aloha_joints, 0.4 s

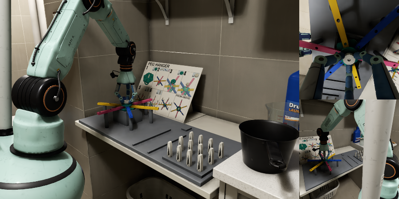R joints -22 23 101 -1 47 40, 441 189 126, -1 4 -100, 95 -30 -2, 27, tips 0 -21 146, 19 11 146, -19 11 146. Torso joints 257. Base. Camera -288 -783 479, 65 71 -28, 73 -68 -2
[-0.375, 0.399, 1.769, -0.020, 0.828, 0.690, 0.19, 0.000, -0.021, 0.146, 0.019, 0.011, 0.146, -0.019, 0.011, 0.146, 0.257, 0.000, 0.000, 0.000]

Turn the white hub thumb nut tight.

[-0.389, 0.386, 1.794, -0.059, 0.793, 1.670, 0.09, 0.000, -0.018, 0.145, 0.014, 0.009, 0.144, -0.016, 0.007, 0.144, 0.257, 0.000, 0.000, 0.000]
